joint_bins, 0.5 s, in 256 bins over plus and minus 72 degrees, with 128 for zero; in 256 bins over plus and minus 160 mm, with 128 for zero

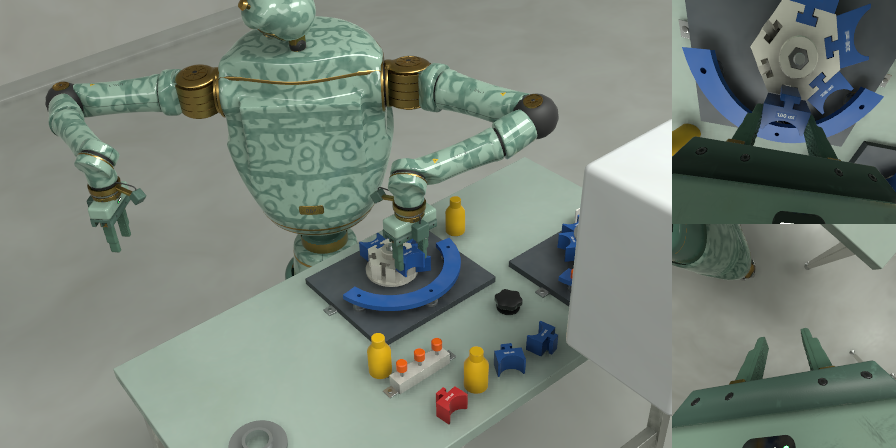R joints 90 91 -85 128 124 -108 -12, 334 -404 149, 0 0 -100, 99 -12 0, 47. L joints 101 60 -111 133 107 -90 -40, 343 237 84, 0 -1 -100, -64 77 -1, 54. Torso joints 349. Base. Camera 1765 278 1244, -80 -11 -59, -7 99 -8

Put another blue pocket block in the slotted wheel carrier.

128 128 128 128 128 128 128 109 125 127 127 127 124 130 128 102 128 128 128 128
